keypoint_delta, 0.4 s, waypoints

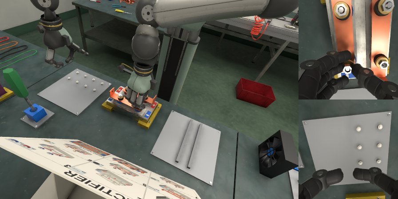R -298 390 535, 0 100 -1, 45 1 89, 13, tips 0 -16 129, 23 102 129, 0 14 130, -23 101 130. L 16 429 397, 0 100 2, 58 -1 82, 10, tips 0 13 145, 23 -5 145, 0 -14 147, -23 -5 145. Base. Camera 517, 9 72 69, 99 -12 0

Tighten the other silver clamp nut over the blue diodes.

R500500500502500504498500496t500501499i500500500m500500500r500501499 L497500501505499474500499521t500490496i500501499m500508497r500501499 B500500500
